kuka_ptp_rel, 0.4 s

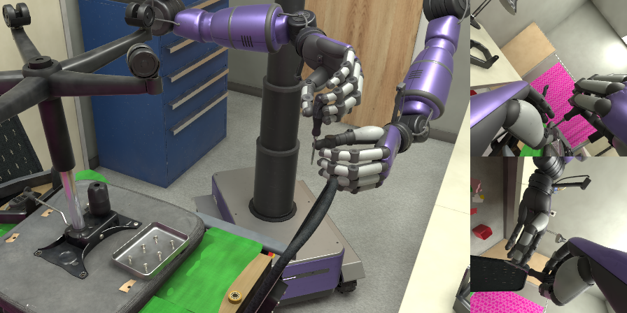R joints -5 12 -48 110 -68 -58 -5, 622 -161 1051, 70 -65 -29, 69 72 3, 23, tips 27 57 217, 37 106 220, 7 107 219, -22 101 211, -48 106 191. L joints 26 13 -69 54 5 38 115, 629 -134 939, -18 -98 1, -98 18 0, 30, tips 26 -54 218, 36 -110 219, 7 -110 219, -22 -111 213, -48 -115 191. Torso joints 792. Camera 1647 -705 1605, -81 26 -52, 29 96 2

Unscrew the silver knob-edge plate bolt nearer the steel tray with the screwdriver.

R: PTP_REL {A1 0.05, A2 -0.06, A3 0.04, A4 -0.01, A5 0.23, A6 -0.06, A7 -0.36}
R: GRIP(8.4)
L: PTP_REL {A1 -0.03, A2 -1.64, A3 0.04, A4 -1.21, A5 -0.05, A6 -0.30, A7 -0.60}
L: GRIP(29.9)
